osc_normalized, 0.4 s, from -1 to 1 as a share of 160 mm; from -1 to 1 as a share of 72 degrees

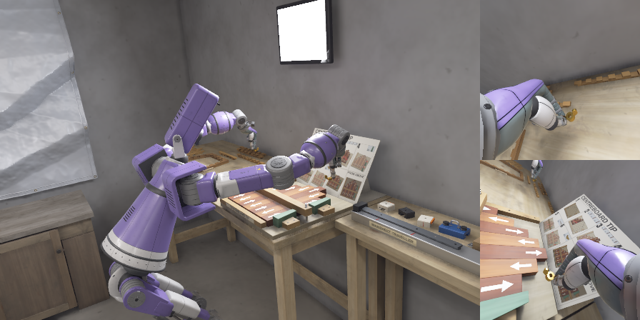R 680 -263 150, 1 1 -100, 63 78 1, 0, tips 15 41 124, 16 55 126, 7 45 64, -10 42 57. L 705 411 148, 0 0 -100, -85 -53 0, 0, tips 15 -40 125, 16 -54 126, 7 -45 64, -10 -42 58. Base. Camera -388 -1405 703, 46 84 -28, 86 -50 -10

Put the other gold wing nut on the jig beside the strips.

[0.000, 0.000, 0.000, 0.000, 0.000, 0.000, 1.00, 0.000, 0.000, 0.000, 0.000, 0.000, 0.000, 0.000, 0.000, 0.000, 0.000, 0.000, 0.000, 0.000, 0.000, 0.000, 0.000, 0.000, 0.000, 1.00, 0.000, 0.000, 0.000, 0.000, 0.000, 0.000, 0.000, 0.000, 0.000, 0.000, 0.000, 0.000, -0.040, -0.216, 0.001]
